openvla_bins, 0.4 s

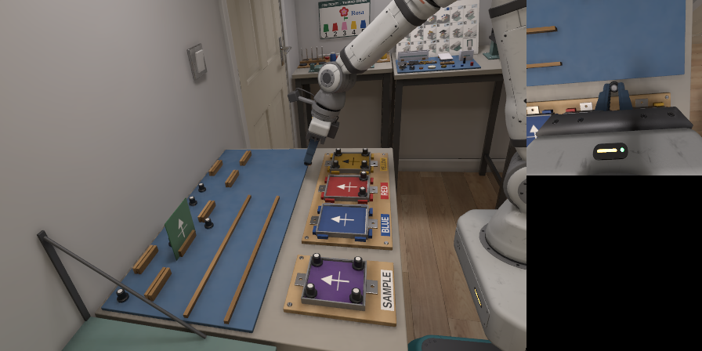R 123 -52 967, -22 80 56, 26 -51 82, 13. Base. Camera 506, -13 -86 -48

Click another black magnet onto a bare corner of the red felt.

168 145 97 128 128 128 1 128 128 128
